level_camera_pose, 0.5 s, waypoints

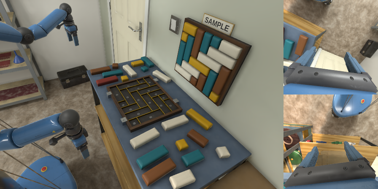R -263 724 410, 0 100 0, -67 0 74, 84. L -497 533 1183, 0 100 0, -67 0 74, 94. Base. Camera 741, 3 66 75, 100 -4 0
R434681352500600500433500574084 L376633546500600500433500574094 B500500500

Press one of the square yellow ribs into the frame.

R449672362501600500433500574069
